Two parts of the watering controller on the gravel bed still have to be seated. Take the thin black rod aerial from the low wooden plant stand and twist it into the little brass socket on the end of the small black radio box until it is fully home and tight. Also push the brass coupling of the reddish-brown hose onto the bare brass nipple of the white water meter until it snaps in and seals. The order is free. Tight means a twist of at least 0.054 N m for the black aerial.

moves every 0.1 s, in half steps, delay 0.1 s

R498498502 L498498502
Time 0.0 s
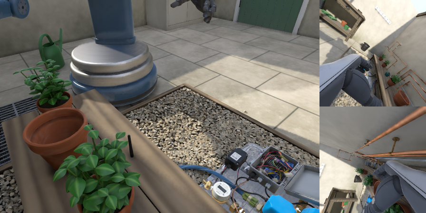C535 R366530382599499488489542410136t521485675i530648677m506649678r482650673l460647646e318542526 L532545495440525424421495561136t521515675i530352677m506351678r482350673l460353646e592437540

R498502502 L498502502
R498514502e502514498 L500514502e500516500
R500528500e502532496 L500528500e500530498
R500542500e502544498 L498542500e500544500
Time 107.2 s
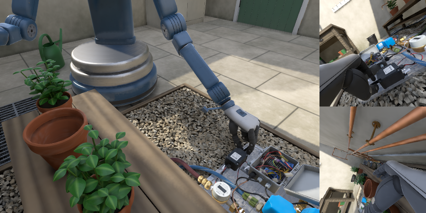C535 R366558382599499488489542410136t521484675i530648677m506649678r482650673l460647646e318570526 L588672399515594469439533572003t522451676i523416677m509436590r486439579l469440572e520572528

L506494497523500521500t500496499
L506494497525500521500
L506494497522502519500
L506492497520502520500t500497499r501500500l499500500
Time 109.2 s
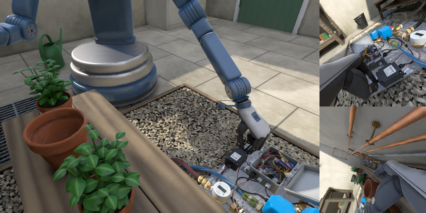C535 R366558382599499488489542410136t521484675i530648677m506649678r482650673l460647646e318570527 L589672399492600496436498577000t522446675i523422678m509439600r486443589l470443580e540556516

Lm500500496r500499496l500499497
Lm500500496r500499496l500499497
hold
L498494502500500500500m500499496r499499496l500499497
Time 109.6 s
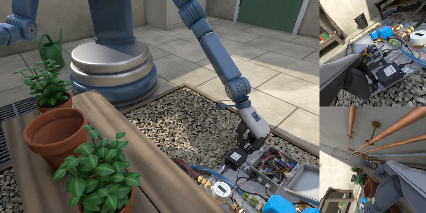C535 R366558382599499488489542410136t521484675i530648677m506649678r482650673l460647646e318570527 L589672399492600495436498577000t522446675i523422678m509439594r486442584l470442576e540556516

hold
L498496502493500493500
L497496504484500486500m500498498r500498498l500499499
L495496507478500481500
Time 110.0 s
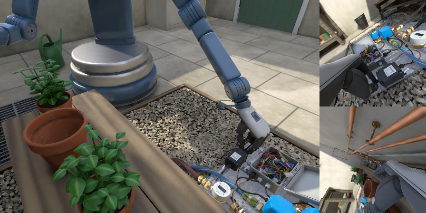C535 R366558382599499488489542410136t521485675i530648677m506649678r482650673l460647646e318570527 L589672399494600494436501577000t522446675i523422678m509438591r486441581l469441573e540557518

L493496507475500479500
L493496505473500479500e428556535
L495496505473500479500e405558517
L495496505475500479500
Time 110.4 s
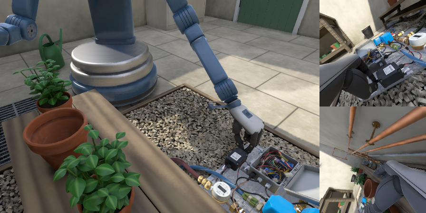C535 R366558382599499488489542410136t521484675i530648677m506649678r482650673l460647646e318570527 L588672400507597478437522575000t522446674i523421678m509436589r486440579l469440572e532566528

L497496504478500481500
L497496504478500483500t506461481i510546474r499499500
L495498505480500482500
L495500505482500482500e415506444
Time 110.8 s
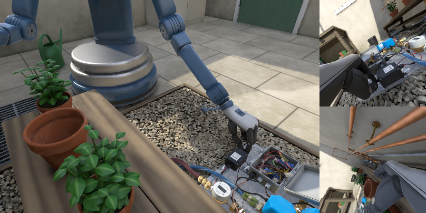C535 R366558382599499488489542410136t521484675i530648677m506649678r482650673l460647646e318570527 L588672400518591463441540570000t522445674i523421678m509436589r486440579l469440572e513574528

L494498503486498486500
L498496500493498493500
Lt505464483i510547474
L500494500
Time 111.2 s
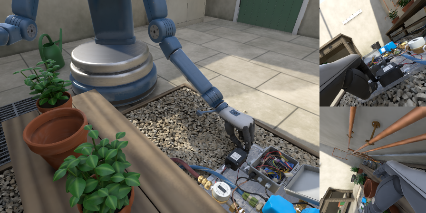C535 R366558382599499488489542410136t521485675i530648677m506649678r482650673l460647646e318570526 L588673400526585455445551566000t522443673i523419679m509436589r485439580l469440572e502575521

Lt504471487i508539480
Lt502489496i503516494
Lt501500500i500499500
L500494500t500501500
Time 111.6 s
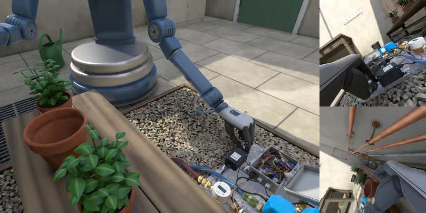C535 R366558382599499488489542410136t521484675i530648677m506649678r482650673l460647646e318570527 L588673400526586455445551566000t522444673i523419679m509436589r485439580l469440572e502575521

hold
Lt500500499i500500499
Lt500501500i499498500
Lt501507500i499492499m500500503r500501502l500501502
Lt500514502i498489499m500502509r500501505l501503507
